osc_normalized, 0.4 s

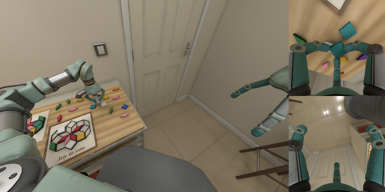R 361 -255 298, 0 0 -100, 0 100 0, 142, tips 0 -82 147, 71 41 147, -71 41 147. L 457 446 56, 1 1 -100, -31 95 0, 36, tips 0 26 132, 23 -13 132, -23 -13 133. Base. Camera 105 24 524, 71 20 -68, 27 -96 0

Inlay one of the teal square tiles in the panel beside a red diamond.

[0.000, 0.000, 0.000, 0.000, 0.000, 0.000, -1.00, 0.000, 0.000, 0.000, 0.000, 0.000, 0.000, 0.000, 0.000, 0.000, -0.557, -0.075, -0.016, -0.007, -0.013, -0.227, 0.70, 0.000, 0.000, 0.000, 0.000, 0.000, 0.000, 0.000, 0.000, 0.000, 0.000, 0.000, 0.000]
